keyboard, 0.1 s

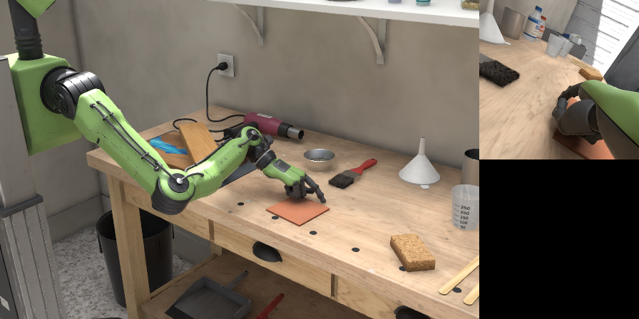R 141 747 1365, 29 96 -2, 74 -24 -63, 0, tips 33 78 94, 29 110 121, 5 40 64, -10 37 59. Camera 739, -2 41 91, 100 4 0

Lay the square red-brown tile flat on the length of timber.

> a3 f2 s2
